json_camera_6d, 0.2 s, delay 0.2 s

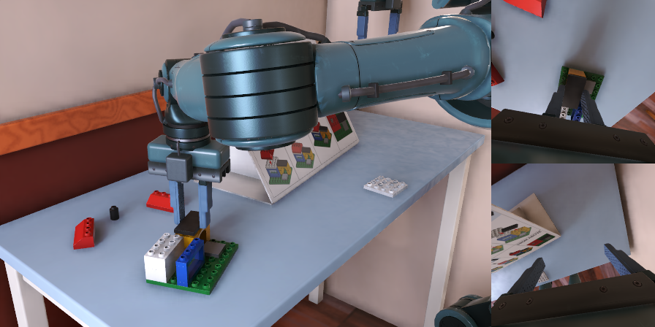R 321 -300 1189, 0 93 36, 77 -23 60, 110. L -81 81 741, 0 93 37, 96 11 -27, 31. Base. Camera 414, 0 -93 -37
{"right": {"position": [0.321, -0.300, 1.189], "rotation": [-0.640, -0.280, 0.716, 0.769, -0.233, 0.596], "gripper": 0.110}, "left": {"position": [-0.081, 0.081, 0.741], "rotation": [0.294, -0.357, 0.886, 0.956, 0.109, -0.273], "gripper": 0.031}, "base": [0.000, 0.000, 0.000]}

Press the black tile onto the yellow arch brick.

{"right": {"position": [0.320, -0.299, 1.189], "rotation": [-0.639, -0.279, 0.717, 0.769, -0.234, 0.595], "gripper": 0.110}, "left": {"position": [-0.082, 0.094, 0.746], "rotation": [0.294, -0.357, 0.887, 0.956, 0.106, -0.274], "gripper": 0.000}, "base": [0.000, 0.000, 0.000]}
